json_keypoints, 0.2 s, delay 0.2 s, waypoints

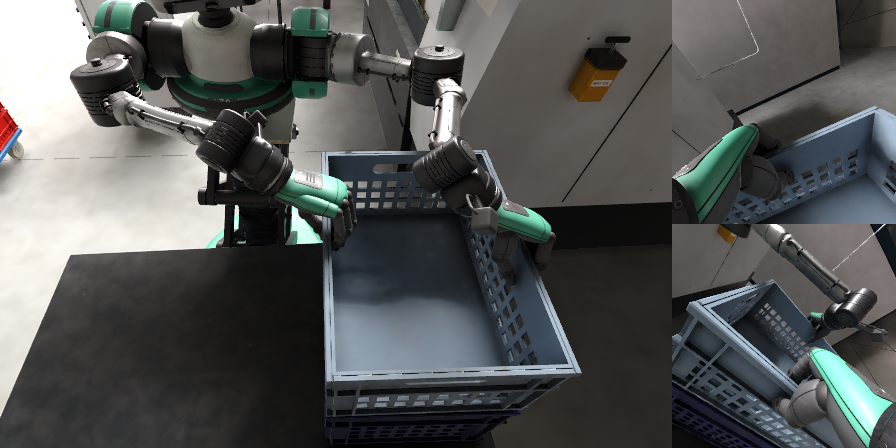R 542 267 1066, 13 21 -97, -6 98 20, 0, tips 15 32 124, 21 46 124, 5 47 123, -13 48 122, -28 50 109. L 616 547 1065, 29 20 -94, 8 -98 -18, 0, tips 15 -36 124, 22 -50 124, 3 -50 125, -13 -50 122, -30 -57 109. Camera 934 262 1553, -64 1 -77, -2 100 3
{"right": {"points": [526.8, 242.2, 1182.3, 543.0, 257.4, 1063.9, 541.9, 276.9, 1068.0], "thumb": [15.1, 32.1, 123.6], "index": [20.9, 45.6, 124.0], "middle": [4.8, 47.3, 122.6], "ring": [-13.0, 47.6, 121.9], "little": [-27.7, 50.3, 109.4]}, "left": {"points": [580.9, 522.9, 1177.7, 616.7, 536.9, 1063.6, 615.1, 556.5, 1067.3], "thumb": [14.7, -36.3, 123.7], "index": [22.2, -50.4, 124.1], "middle": [2.6, -50.1, 124.9], "ring": [-12.6, -50.5, 122.1], "little": [-30.3, -57.3, 108.9]}}

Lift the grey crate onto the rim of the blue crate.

{"right": {"points": [520.5, 244.9, 1166.0, 536.8, 261.4, 1047.8, 535.8, 280.9, 1052.1], "thumb": [19.7, 70.0, 104.3], "index": [18.0, 25.6, 113.0], "middle": [5.0, 41.7, 120.0], "ring": [-11.6, 41.5, 118.3], "little": [-27.3, 48.9, 108.8]}, "left": {"points": [579.0, 521.6, 1161.5, 614.5, 537.0, 1047.5, 613.0, 556.6, 1051.4], "thumb": [18.1, -74.3, 103.7], "index": [19.2, -35.7, 116.9], "middle": [5.4, -39.3, 119.0], "ring": [-9.7, -36.7, 114.1], "little": [-29.3, -55.3, 108.9]}}
